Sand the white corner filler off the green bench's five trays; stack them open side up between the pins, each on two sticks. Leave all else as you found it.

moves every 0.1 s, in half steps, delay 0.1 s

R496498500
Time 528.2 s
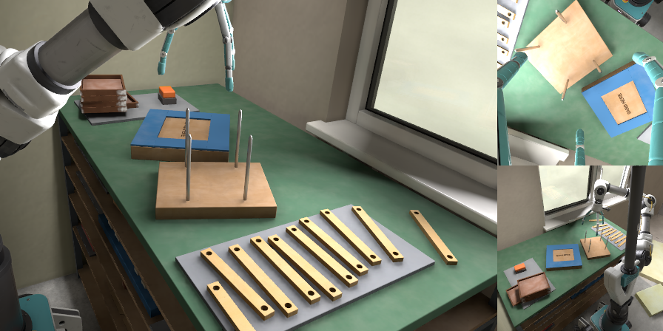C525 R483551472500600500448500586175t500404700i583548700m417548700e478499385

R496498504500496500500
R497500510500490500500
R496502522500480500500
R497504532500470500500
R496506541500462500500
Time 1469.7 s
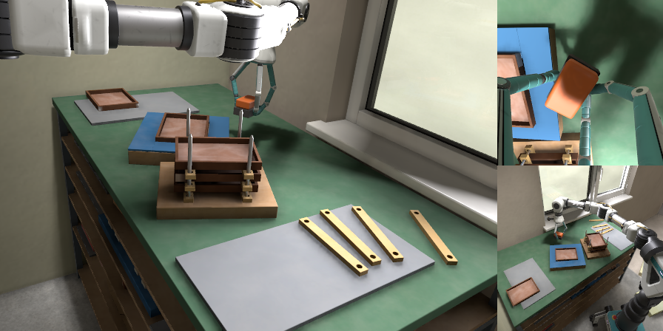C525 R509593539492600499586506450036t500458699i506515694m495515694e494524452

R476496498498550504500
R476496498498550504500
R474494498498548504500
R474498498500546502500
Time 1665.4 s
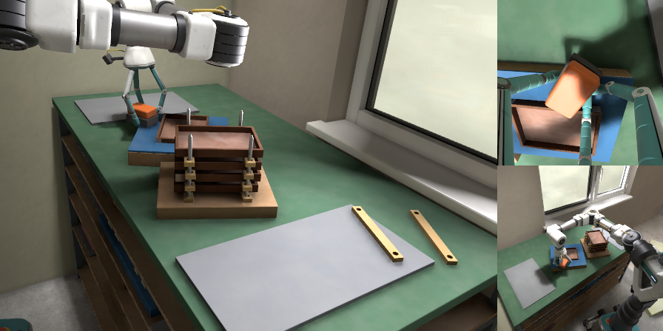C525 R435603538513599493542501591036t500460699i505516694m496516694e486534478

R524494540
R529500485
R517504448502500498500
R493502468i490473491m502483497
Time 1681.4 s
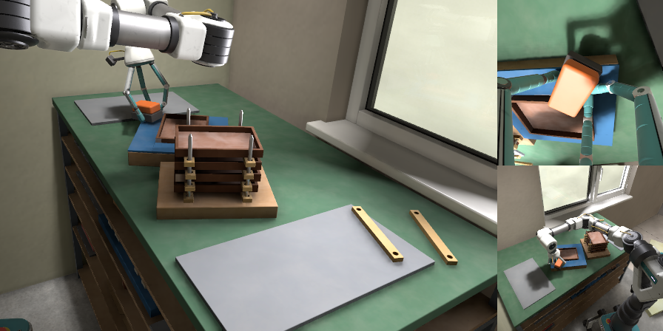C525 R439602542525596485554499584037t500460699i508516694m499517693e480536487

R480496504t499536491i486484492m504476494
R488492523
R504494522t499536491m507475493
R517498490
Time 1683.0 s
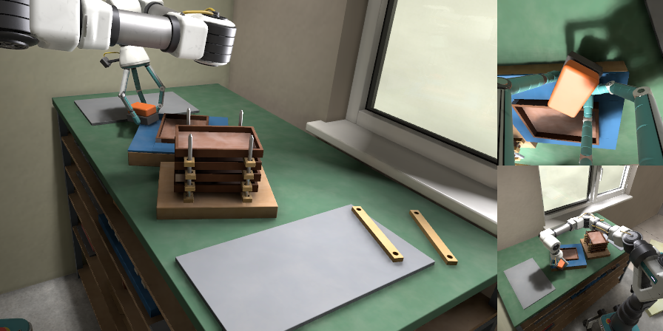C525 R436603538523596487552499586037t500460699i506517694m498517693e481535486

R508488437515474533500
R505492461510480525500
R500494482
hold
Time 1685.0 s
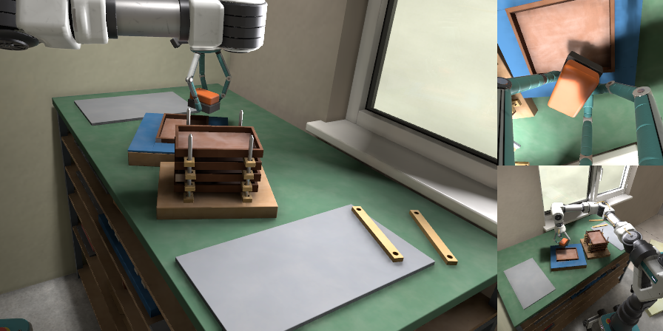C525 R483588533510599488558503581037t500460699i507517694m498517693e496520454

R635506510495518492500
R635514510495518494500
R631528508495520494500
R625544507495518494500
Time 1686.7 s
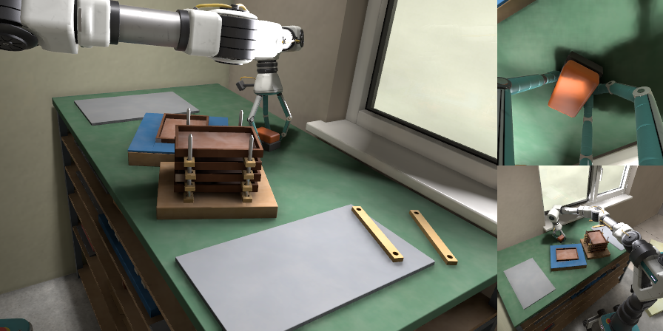C525 R525615536513597480574504567037t500461698i507517694m498517693e492529464

R496496496t500498500i501500500m498500500
R496494498t500498500i502500500m498500500
R496492498t500498500i502500500m498500500
R496486498t500495500i509502501m491502501
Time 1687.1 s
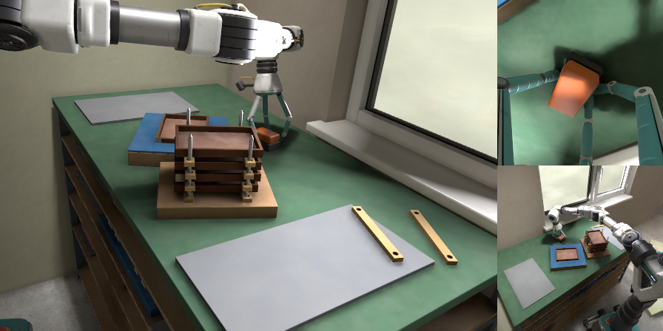C525 R525615535513597480574504567042t500458698i508518694m496519694e493528464

R498478498t500488501i525506504m475505504
R498468496t500485501i530508504m467507505
R498460496t500488501i525506503m472506504
R498468496t500496500i514503501m484503501
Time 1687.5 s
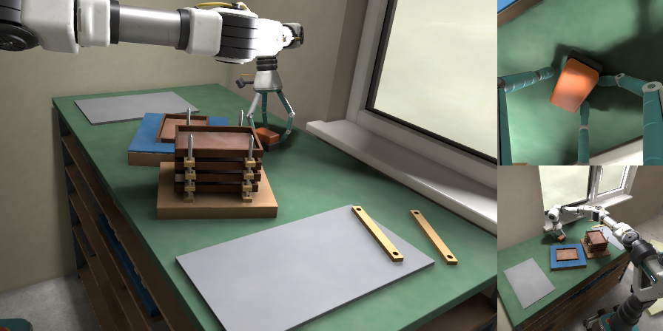C525 R525612536513597480574504567074t500445699i531523698m472523698e493528463

Rt500501500
Rt500503499m497500500
Rt500504500
Rt500504500
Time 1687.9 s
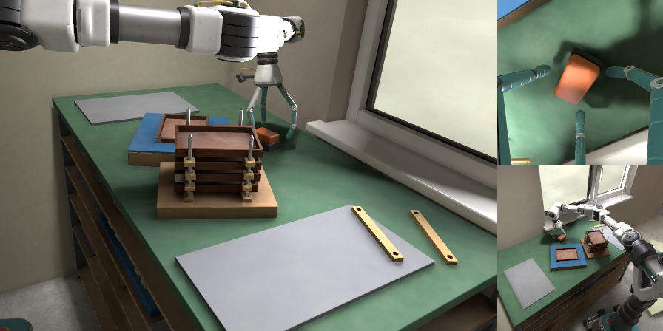C525 R525609535513597480574504567094t500442699i544526699m456526699e493527463

R498496498t500504500
R498486498t500496500i507503500m494503500
R498466498t500489500i512506500m489506500
R494444499502504500500t500484500i515508500m485508500
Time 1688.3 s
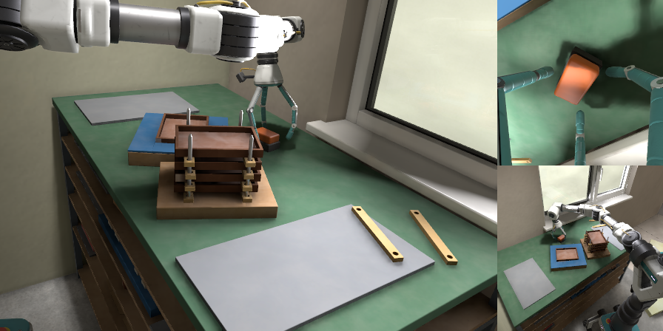C525 R525608535513597480574504567094t500446699i546527699m454527699e493527463

R486426495502514500500t500483500i515509500m485509500
R475428494502526502500t500483500i515508500m485509500
R465446493504538502500t500484500i515508500m485509500
R459466492504544502500t500484500i514508500m485508500
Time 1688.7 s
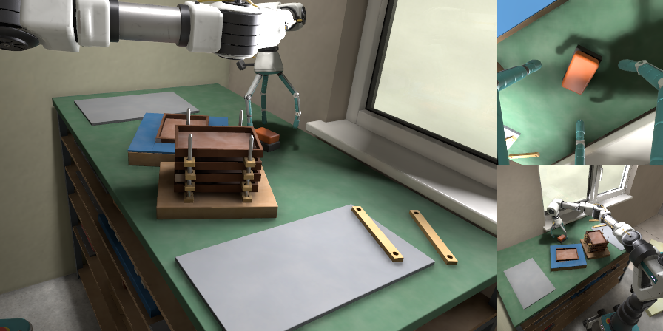C525 R523599535512597480578503562139t500423700i566538699m435538700e494525462

R455478492504548502500t500488500i511507500m489506500
R455482492504550502500
R453484492506550499500
R453486492506550499500
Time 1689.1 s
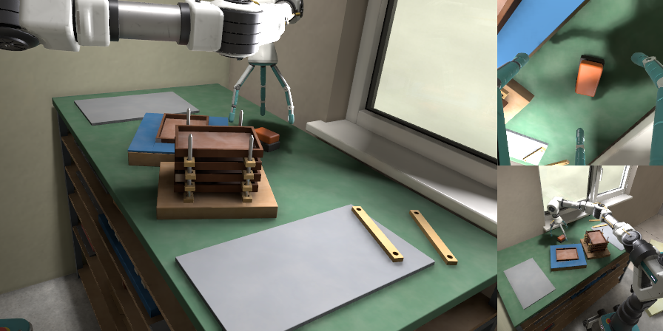C525 R516594535506598480592503540175t500406699i582547699m418547699e494524460

R453486490506550499500
R453488492504550500500
R453490492504550498500
R453490492504550498500
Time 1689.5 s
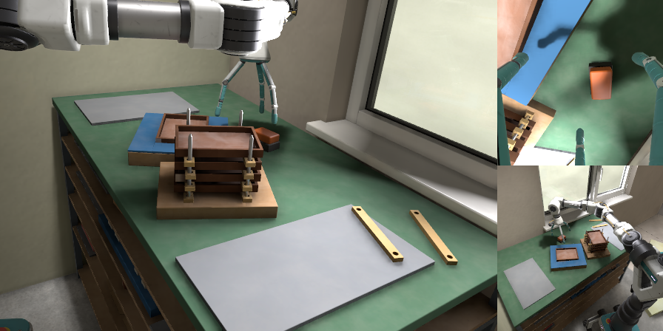C525 R509593534501598482599501513175t500406699i582548699m418547700e495522457

R451490490506548497500
R451490490506548497500
R451492490506550495500
R451492490504550496500
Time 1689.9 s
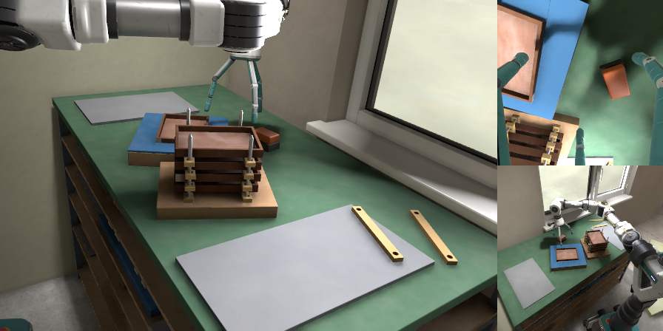C525 R501591533498599485599499485175t500406699i582548699m418547700e496520454

R451492490504550496500
R451490492504550498500
R451490490504550498500
R451492490504550498500
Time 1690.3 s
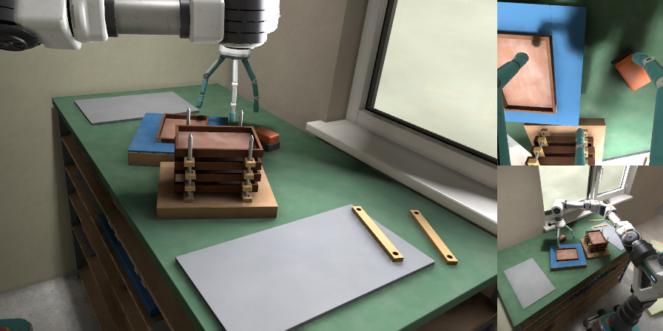C525 R493591532497599488590497457175t500406699i582548699m418547700e496518451

R451492490506550495500
R451492490506550495500e503502488
R451492492506548495500
R451492492504548498500
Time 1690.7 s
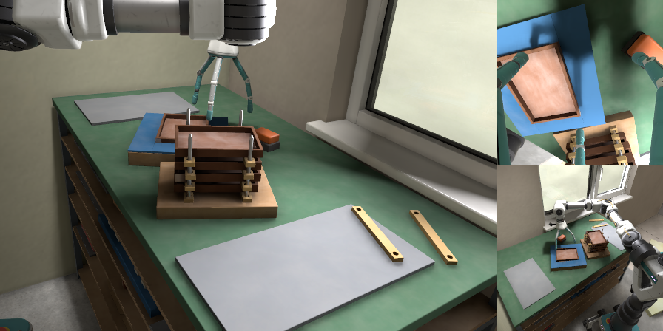C525 R485590531497600492575497433175t500406699i582548699m418547700e497516448

R451492492504550498500
R451492490504550496500
R449490491504550496500
R449492493504550496500
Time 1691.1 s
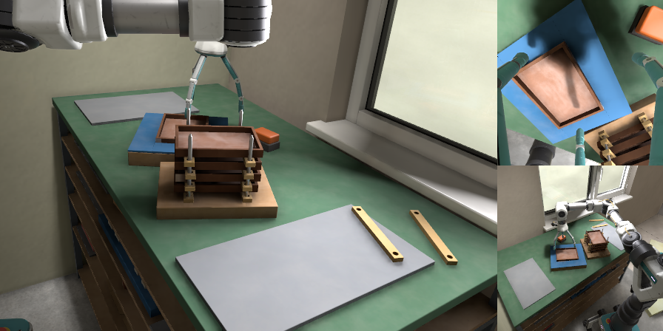C525 R478589530497600495553497415175t500406699i582548699m418547700e497516446

R449492493504550496500
R451492492504548498500
R453492492506546497500
R459492492504540498500
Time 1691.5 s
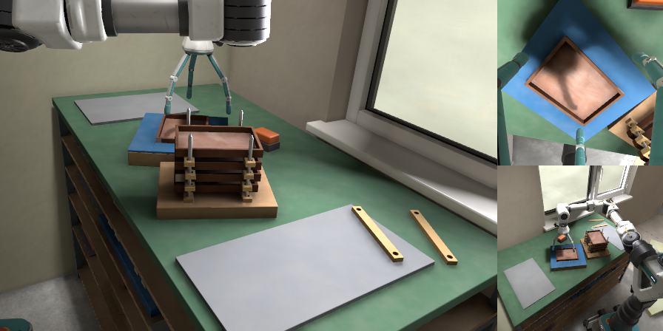C525 R470588530499600498527498404175t500406699i582548699m418547700e497516446

R467494493504532498500
R478494496502520498500
R488496497
R494496497500504500500
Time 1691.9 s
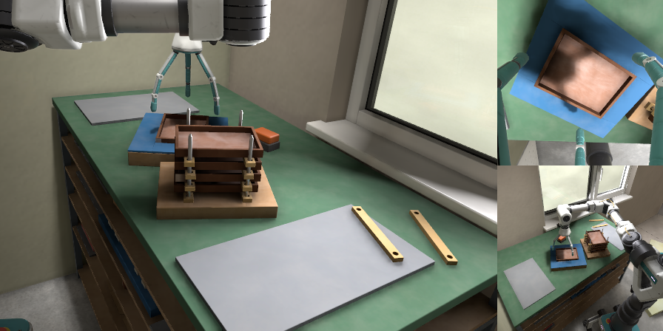C525 R464587529500600500507500400175t500406699i582548699m418547700e497516446

hold
hold
hold
R498516498502500500500
R498536496504500500500
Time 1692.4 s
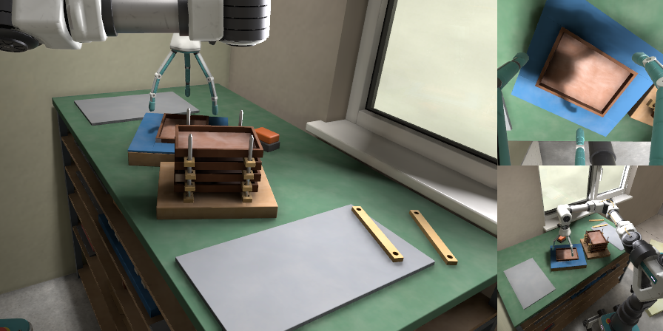C525 R464587529500600500506500400175t500406699i582548699m418547700e497516446

R499560494506500499500
R499570494
R500564496
R498550498
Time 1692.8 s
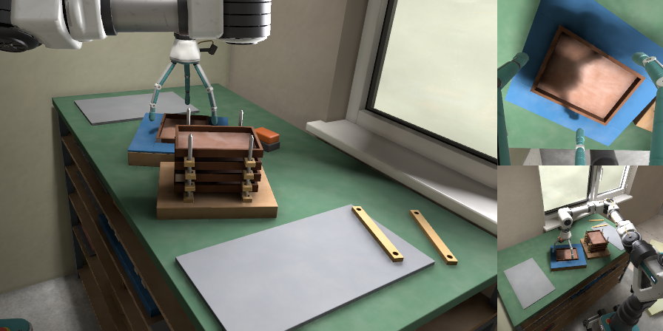C525 R464595529500600502506502400175t500406699i582548699m418547700e497515444

R498528498
R498512498
hold
hold
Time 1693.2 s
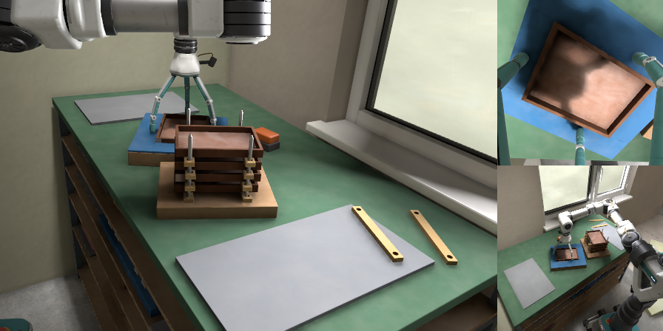C525 R464602529500600503506503400175t500406699i582548699m418547700e497515445

hold
Rt500503500i498498500m502499500
Rt500508500i493496500m507496500
Rt500512500i490494500m510494500
Rt500512500i490494500m510494500
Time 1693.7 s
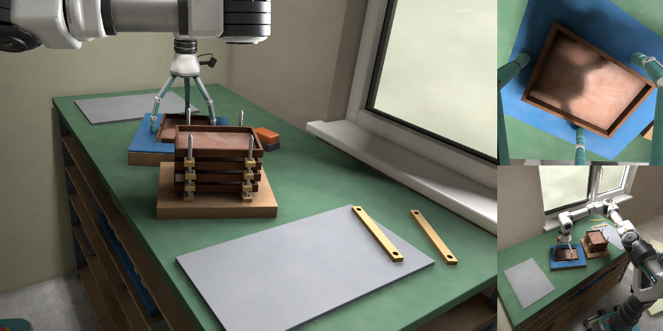C525 R464602529500600503506503400168t500410700i579545700m422545700e497515445

Rt500512500i490494500m510495500
Rt500512500i496498500m499501500
Rt500504501i494497502m507497502
Rt500508502i486493503m516492503
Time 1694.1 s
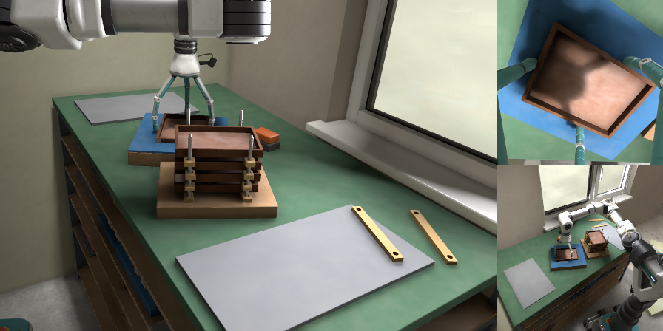C525 R464602529500600503506503400148t500422699i570540699m428541699e497515445

Rt500513502i479490503m523487503
Rt500514502m521489503
Ri480492503m521491503
hold
Ri479493503
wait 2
R498478496
R498460496500498502500e501504494
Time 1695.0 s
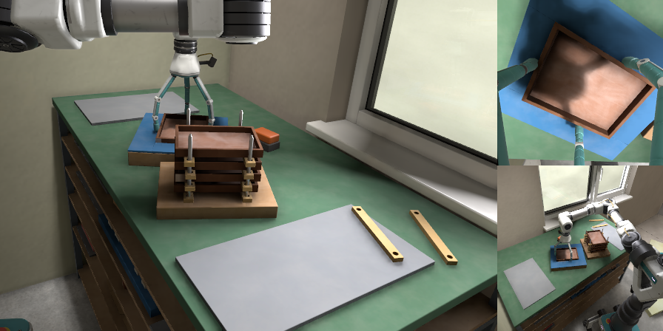C525 R464602529500600503506503400145t500422700i569539700m430538700e497515445

R497456494500486500500i479493502m522493502
R497464494500472500500
R497482494500460500500t500509501i478491502m523493502
R498490496500454500500
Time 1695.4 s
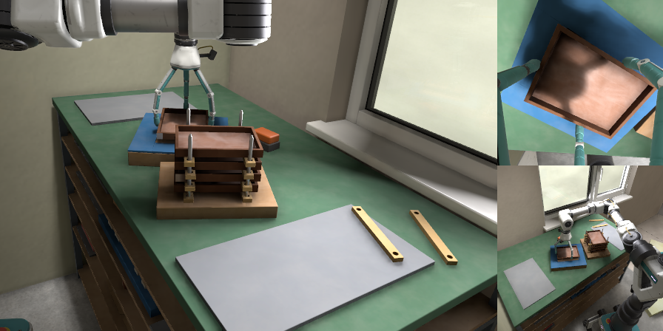C525 R464597528500600503512503401143t500426700i569540700m430539700e497516444

R499494494500452500500i478492502
R499494492500450500500t500508501i478493502m522493502
R497496492500450500500
R497496494500450500500
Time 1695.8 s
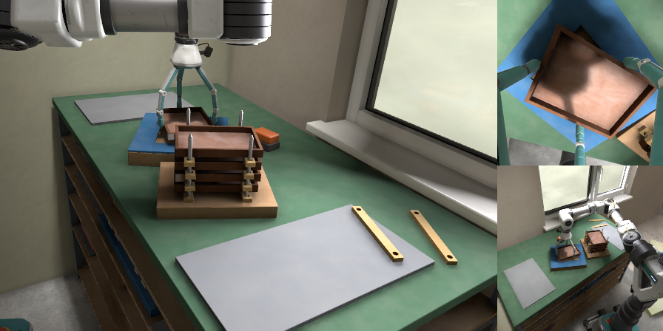C525 R464596528499600503538503408143t500426700i570540700m430540700e497515443

R497496494500450498500i477493502m523493502
R499496494500450498500
R499496492500452498500
R499496492500452500500t500507501i477494503m522494503
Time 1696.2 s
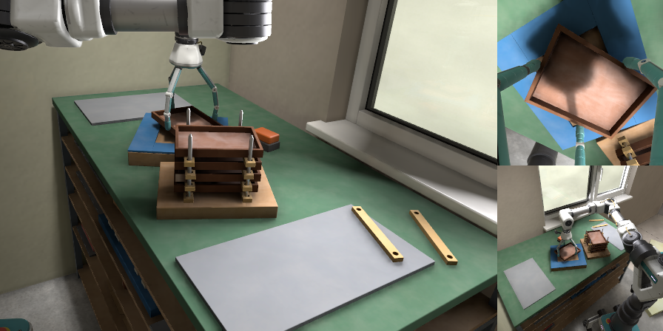C525 R464596527499600502563503422143t500426700i570540700m430540700e497515443

R497496492500452500500
R497496494500450500500
R497496494500450500500t500506501m524494503
R497496492500450500500i476493503
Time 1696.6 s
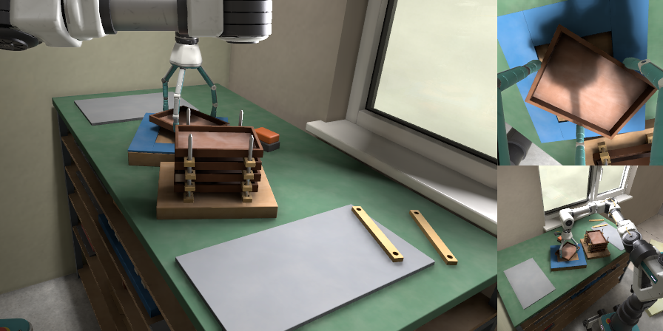C525 R464596526498600502582502443144t500427701i569541700m430541700e497514442

R499496492500452498500
R499496492500452498500t500505501i477494503
R499496494498450498500i477494502m523494502
R497496494498450500500
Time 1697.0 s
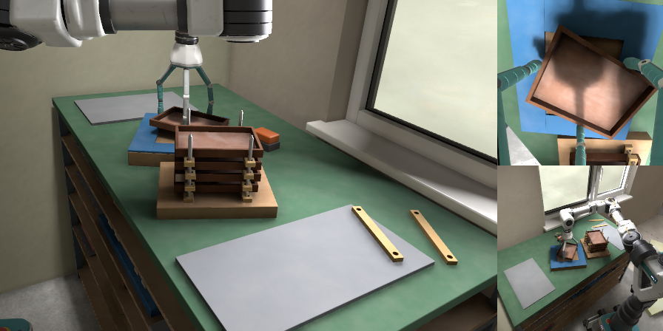C525 R464596525498600501595502468144t500427701i570541700m430541700e497514442

R497496494500450500500t500504500i476494502m524494502
R497496492500452500500
R497496492500452500500
R497496492500452500500m524495503
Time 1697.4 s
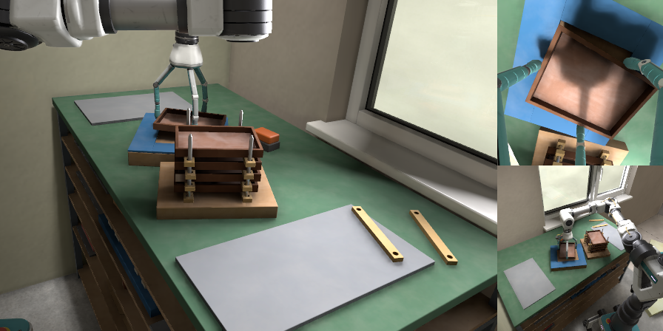C525 R464596525498600500600502496144t500427701i570541700m430541700e497514442

R497496494500450498500e502506496
R499496494502450498500
R497496494502450500500
R497496492500452500500
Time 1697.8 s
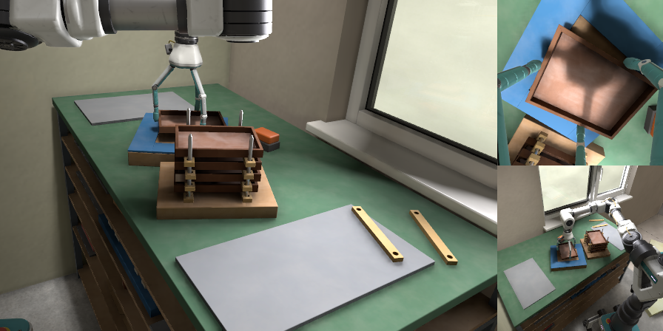C525 R464596524499600500597501524144t500427700i570541700m430542700e497514441

R497496492500452500500
R497496492500450498500
R497496492500450498500
R497496492500450500500
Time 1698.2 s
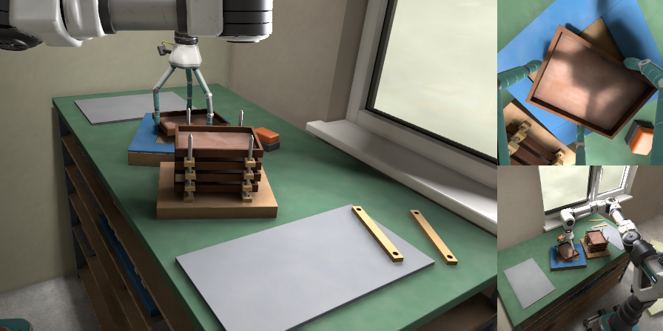C525 R464596523499600500586501550144t500427700i570541700m430542700e497514440

R497496494500452500500
R499496494500452500500
R499496494502450500500
R499496492502450500500
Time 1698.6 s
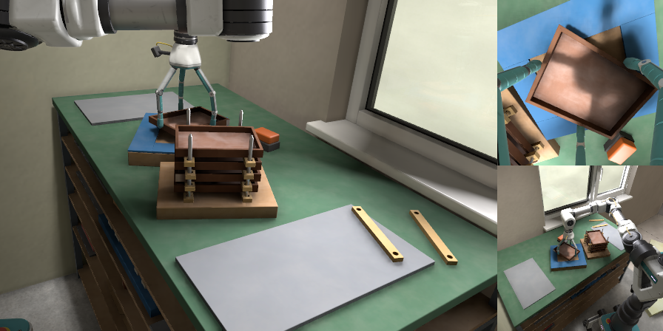C525 R464596522499600499569501572144t500427700i570541700m430542700e497513440

R497496492502450500500
R497496492500452498500
R497496492500452498500
R497496492500452498500
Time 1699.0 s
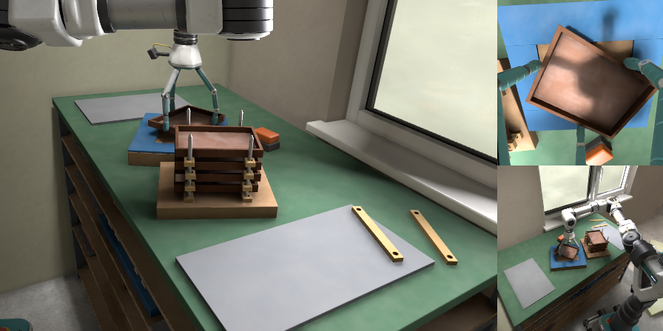C525 R464596521499600500546500589144t500427700i570541700m430542700e497512439

R497496492500450500500e501502492
R497496494500450500500e501504494
R499496494500452500500
R497496494500456500500
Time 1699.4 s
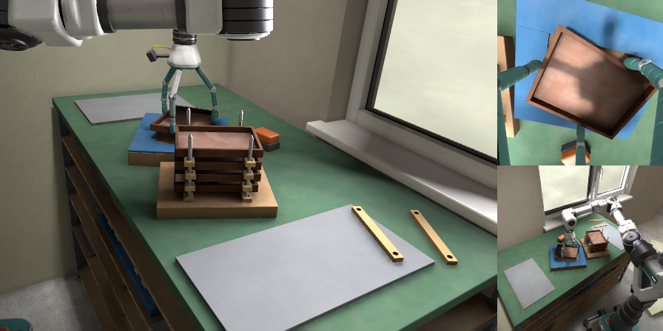C525 R464596520500600500519500598144t500427700i570541700m430542700e497513438

R497496494500466500500
R497496494502474500500
Rt500503501
hold
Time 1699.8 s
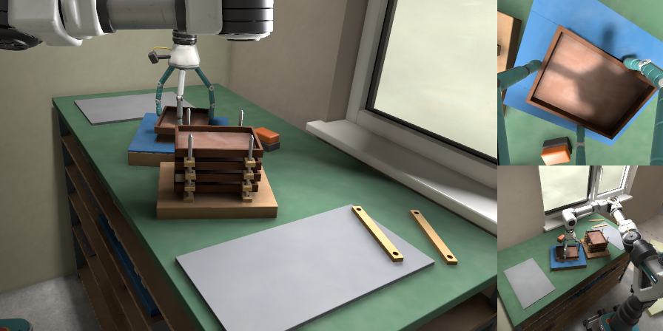C525 R464596520500600500497500600144t500427700i570541700m430542700e497512438

R498498498500498500500
hold
Rm524494503
R498496498
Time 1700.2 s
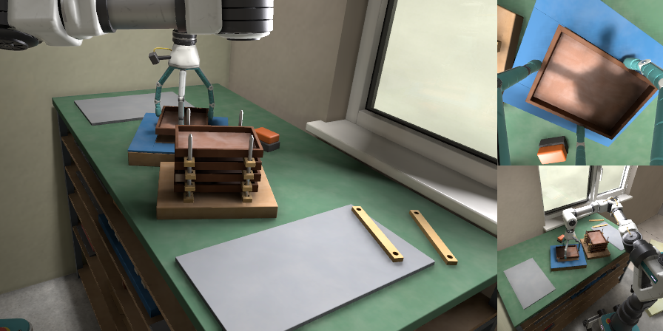C525 R464596520500600500494500600144t500427701i570541700m430542700e497512437

R498502498502500498500
R498512502505502493500
R498522504507502491500
R498526504507502493500
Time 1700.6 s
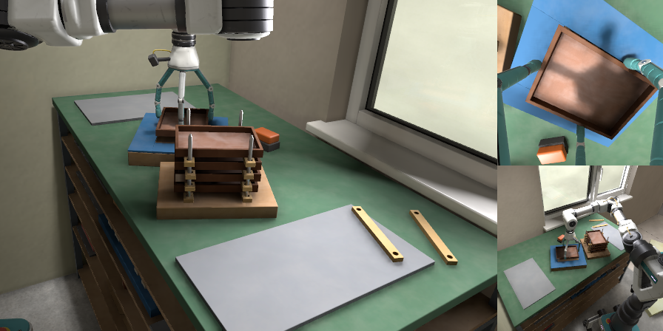C525 R464597520502600501494499600144t500427701i570541700m430541700e497512438

R496522500506500495500
R496514496
R493508493
R493502491
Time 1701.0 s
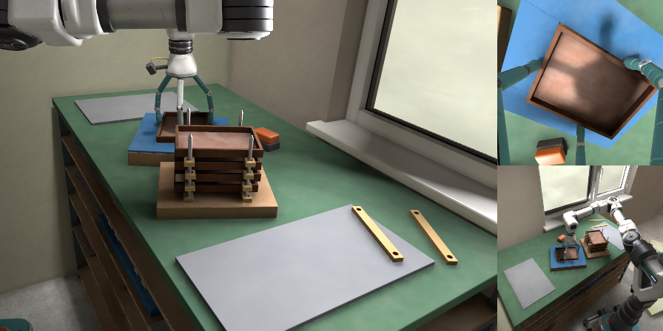C525 R464601521504600504494496600144t500427701i570541700m430541700e497512438

R491500489
R493498491
R495498492500500502500t500503500
hold
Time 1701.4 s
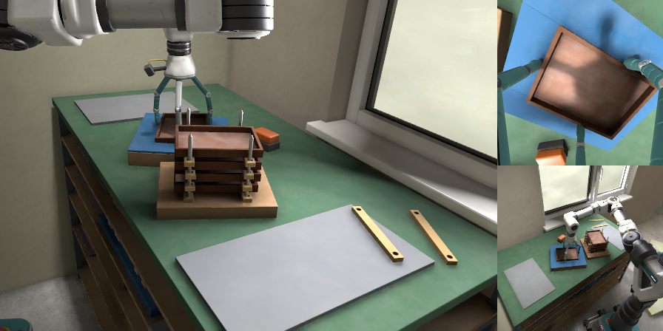C525 R463602520504600504495496600144t500427701i569542700m430542700e497512437

R498500496
R500500496500500502500
hold
R502500496500500504500
